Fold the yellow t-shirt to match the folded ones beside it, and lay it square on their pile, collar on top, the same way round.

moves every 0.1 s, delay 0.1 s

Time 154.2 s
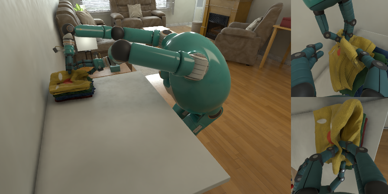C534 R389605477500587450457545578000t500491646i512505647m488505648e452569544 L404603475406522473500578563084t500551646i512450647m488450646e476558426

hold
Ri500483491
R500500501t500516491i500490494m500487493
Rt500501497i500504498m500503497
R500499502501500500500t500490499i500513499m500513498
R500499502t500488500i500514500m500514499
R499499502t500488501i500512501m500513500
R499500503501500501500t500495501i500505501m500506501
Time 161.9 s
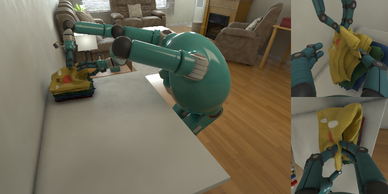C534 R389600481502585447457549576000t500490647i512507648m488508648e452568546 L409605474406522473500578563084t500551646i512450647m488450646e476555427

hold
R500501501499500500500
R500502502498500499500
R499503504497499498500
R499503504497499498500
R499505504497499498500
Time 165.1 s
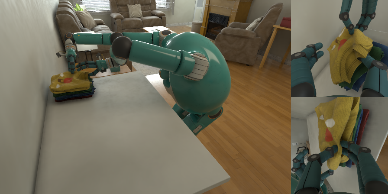C534 R388611487517565426462573556008t500487645i512512646m488512646e451578541 L409605474406522473500578563084t500551646i512450647m488450646e476555427

R500498501500500501500t500492500i500508500m500508500
R500499501501500501500m500503500
R500499502501500501500t500501500
R500499502501500502500t500501500i500499500
R499498503501501502500
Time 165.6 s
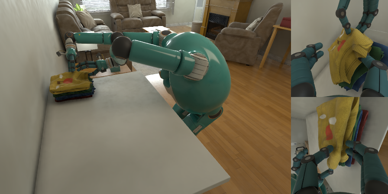C534 R388610487516566427460572557030t500476645i512523646m488523646e451578545 L409605474406522473500578563084t500551646i512450647m488450646e476555427

R499498504501501502500
R499498505501500502500
R499498506501500502500 L500499500
R499497506502501502500 L501498501
R499497508503501502500 L502497502
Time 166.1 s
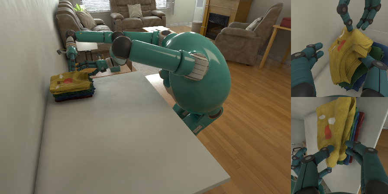C534 R387609490512569428458569559029t500477645i512522646m488523646e451578550 L409605475406522473500578563084t500551646i512450647m488450646e476555427

R499496509503501503500 L502496503
R498496509504501503500 L503496503
R497496510504501502500 L504497504
R498494509504501502500 L505499506
R500493507505502503500 L507499507
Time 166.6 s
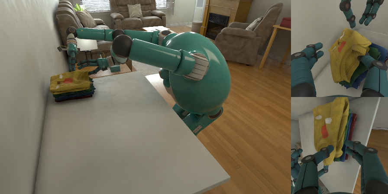C534 R386607495508574433456563564029t500477645i512522646m488523646e452576555 L410603476406522474500578563084t500551646i512450647m488450646e477554428

R501493505505502503500 L509498509
R502491504506501503500 L511498510501500500500e503491511
R502488503507502503500e502485506 L512498509e505486514
R503485502507502503500 L514496508502499498500e505487511
R503483502507502502500 L516495508503499497500e503493505
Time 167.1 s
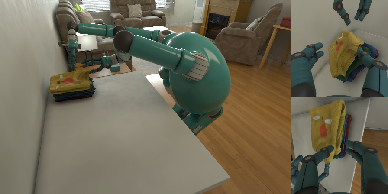C534 R386602498501581441455553572029t500477645i512522646m488523646e453571560 L416602481406522474501577564084t500551646i512450647m488450646e478551433

R503484501508502502500 L516494507504498497500
R503483501508502503500 L515494506504498497500
R503484501507502503500 L512492505504499497500
R502485501506502502500 L510492503505499497500
R503487500506501502500 L508492501506498496500
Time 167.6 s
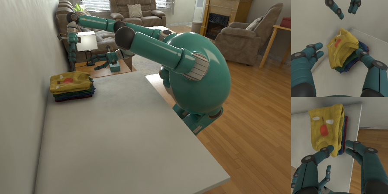C534 R388593499495588453456540580029t500477645i512522646m488523646e454564560 L424598485408530473503572569084t500551646i512450647m488450646e479547434

R503487499506501502500 L506491500506497496500
R503488499506502502500 L505489499506497496500
R503488498505502502500 L504488499506498495500
R504489497505501502500 L504489499505498495500
R504488497505501502500 L504488499505498496500
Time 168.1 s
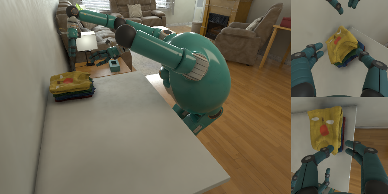C534 R390586498490593464457529585029t500477645i512522646m488523646e455557557 L427593484413541473506563578084t500551646i512450647m488450646e481544430

R504489497505501502500 L503488499505498497500
R504490497505501501500 L503488498505498496500
R503491497505501501500 L502488498505498496500
R503492497504501502500 L501489498505499497500
R502495498 L501493498503499498500
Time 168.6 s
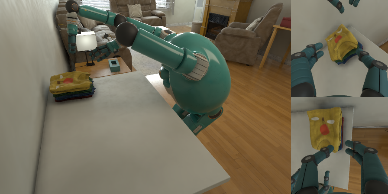C534 R391581497487595471458521588029t500477645i512522646m488523646e456553554 L429587484416549475507555583084t500551646i512450647m488450646e482542427

hold
hold
hold
R499504496
R499507492501500500500
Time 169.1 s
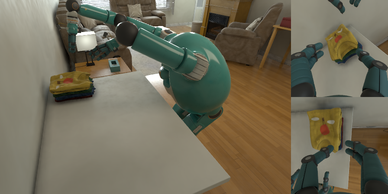C534 R392581496486595473458519589029t500477645i512522646m488523646e456552553 L429586483417550475507554584084t500551646i512450647m488450646e482541425

R498510489
R498511487501501501500
R497513487501501502500
R497513486501500502500
R497515486501500501500
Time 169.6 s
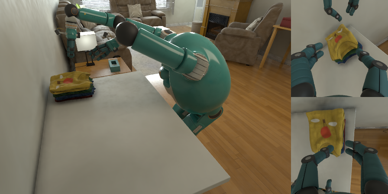C534 R391587490484595475458517589029t500477645i512522646m488523646e455554549 L429586483417550475507554584084t500551646i512450647m488450646e482541425

R497516486501501501500
R497517486502501502500
R496517486502500502500
R496518487502500502500
R496519489
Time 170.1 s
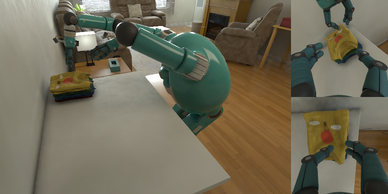C534 R389596483481596478459513590029t500477645i512522646m488523646e454558543 L429586483417550475507554584084t500551646i512450647m488450646e482541425

R496519491
R495519491
R496518492
R497517494
R498515497
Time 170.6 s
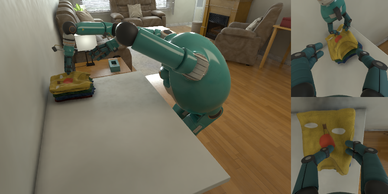C534 R386606478481596478459512590029t500477645i512522646m488523646e453563539 L429586483417550475507554584084t500551646i512450647m488450646e482541425

R499513499
R500511500
R500510501
R499508501
R499506500
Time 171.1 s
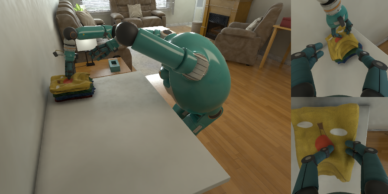C534 R386612477481596478459512590029t500477645i512522646m488523646e452566539 L429586483417550475507554584084t500551646i512450647m488450646e482541425

R500505499m500499500
R500504499
R500502500
Rm500500501
hold
hold
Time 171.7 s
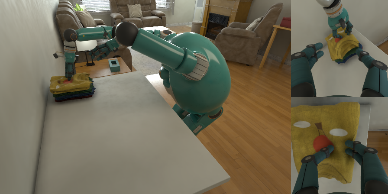C534 R386614477481596478459512590029t500477645i512522646m488522647e452567539 L429586483417550475507554584084t500551646i512450647m488450646e482541425

R500501500
hold
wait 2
R500496500t500491500i500509500m500510500 L501500500t500508500i500492500m500492500
R500492500t500483500i500517500m500521499 L502499499t500514500i500484500m500485500
R500490500t500476500i500524500m500532498 L503498498t500520500i500481500m500481501
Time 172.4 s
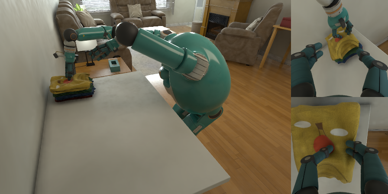C534 R386613477481596478459512590037t500472645i512526646m488526647e452567539 L429586483417550475507554584092t500555646i512446647m488446647e482541425

R500490500t500474500i500527500m500531498 L503498497i500487500
R500489500t500474500i500528500m500526499 L504498497501501500500t500507500i500490499m500491500
R500488500t500473500i500528500m500523500 L505498497t500504500m500495500
R501488500t500480500i500516501m500512502 L505498497501501499500t500503500i500497500
R501488500t500491501i500510500m500507501 L505497497
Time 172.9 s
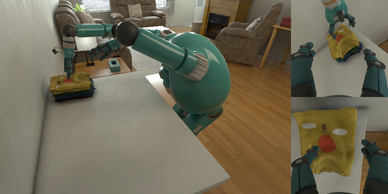C534 R386607477481596478459512590119t500432646i512568647m488569646e453564538 L432585482417550476508553585126t500574646i512426646m488426647e483540423

R500487501500500501500t500495499i500504499m500503500 L505497497
R501486501 L506497497501501500500
R501486503499500501500t500499499 L506497496
R502485504499500502500 L506497496501501499500
R503484505 L506497496
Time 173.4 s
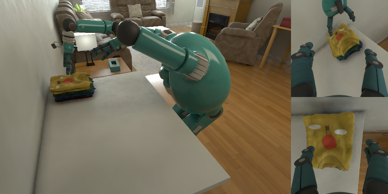C534 R386600478479595478459512590126t500425645i512574646m488574647e453561539 L435583480417551478510552585126t500575646i512426647m488426647e484539420

R503484506499500501500 L507497496
R503484507499500501500 L507497496501501500500
R504484508499500501500 L507497496
R504484508499500501500 L507497495501501499500
R504485508499500501500 L507496496
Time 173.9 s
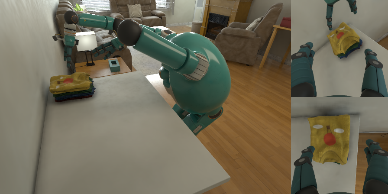C534 R388590482476594476458513590126t500425645i512574646m488574647e455556545 L439581477417552481512550586126t500575646i512426647m488426647e486537415

R505486508499500502500 L507497496501501499500
R505487508498500502500 L507497496
R505487509498500502500 L507497495501501499500
R506487509499500502500 L506496496
R507487509499500502500 L506497496501501500500
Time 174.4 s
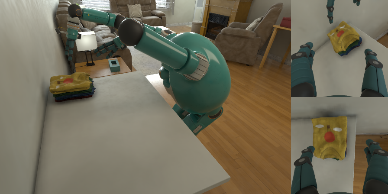C534 R391584486473593474458513590126t500425645i512574646m488574647e456554552 L442580475417554483514548586126t500575646i512426647m488426647e487536412

R507488510499499502500e505492516 L507497496
R507488510499500502500 L507497496501501499500
R508488510499500503500 L506497496
R509490511499500503500 L506497496
R509490511498500502500 L506497496501500500500
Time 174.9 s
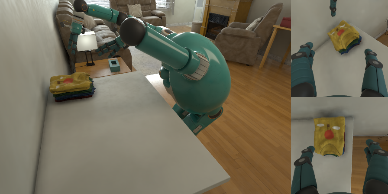C534 R395577492468591472457513589126t500425645i512574646m488574647e458550560 L446578473418555485516547587126t500575646i512426647m488426647e489535409

R509490511498500502500 L506497497501501500500
R509491511499500502500 L505497496501501499500
R509491511499500502500 L505498497
R509492511499499502500 L504498497
R508492511 L504498498
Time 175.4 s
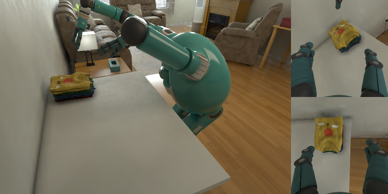C534 R400572498465588469456513589126t500425645i512574646m488574647e461549570 L449577472418555487517546587126t500575646i512426647m488426647e490534406

R508493510499500501500 L504498498501501500500
R509493509499500502500 L503498498
R508495509 L502499498
R505497506500500501500
L501500500
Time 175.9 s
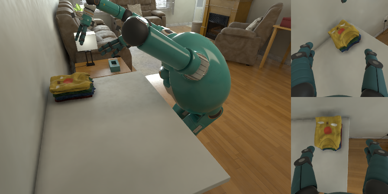C534 R404568503462587468456513589126t500425645i512574646m488574647e465548577 L450576471418555488518545588126t500575646i512426647m488426647e491534404

hold
hold
hold
hold
hold
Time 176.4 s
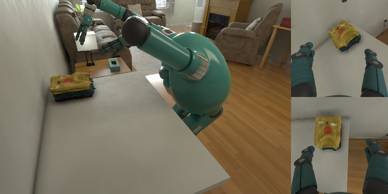C534 R404568503462587468455513589126t500425645i512574646m488574647e465548578 L451576471418555488518545588126t500575646i512426647m488426647e491534404

hold
hold
hold
hold
hold
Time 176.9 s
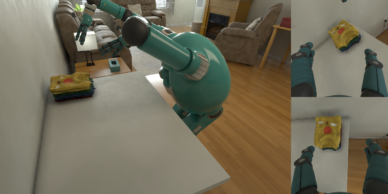C534 R404568503462587468455513589126t500425645i512574646m488574647e465548578 L451576471418555488518545588126t500575646i512426647m488426647e491534404

done
